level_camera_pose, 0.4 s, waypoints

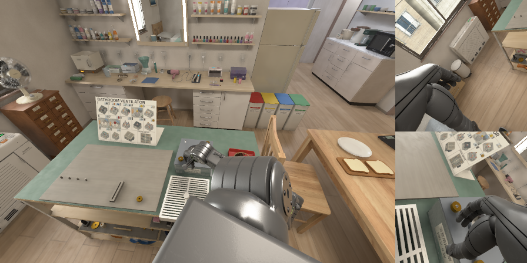R -39 619 448, 0 100 0, -51 0 86, 38, tips 12 14 105, 20 64 105, 5 65 105, -8 34 55, -18 33 49. L -486 336 -297, 0 100 0, 89 0 -46, 81, tips 13 10 103, 18 -89 104, 3 -90 105, -11 -90 102, -24 -88 86. Base. Head -62 42. Camera 757, 0 67 74, 100 0 0
R490655362500600500449500586038t500500500i500500500m500500500r500500500l500500500 L378584176500600500589500454081t500500500i500500500m500500500r500500500l500500500 B500500500 E500500

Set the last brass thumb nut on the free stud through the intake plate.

R454664344500600500419500559038m500499500r500500499l500500499 E501500
